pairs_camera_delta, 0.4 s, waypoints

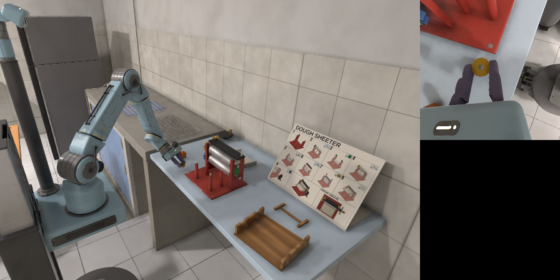R -153 126 1356, 67 74 -4, -47 38 -80, 28. Base. Camera 752, 1 -90 -44

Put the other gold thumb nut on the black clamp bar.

position x=+59 y=-105 z=-81 grip=-28 | base forward=+0 left=+0 turn_left=+0.0
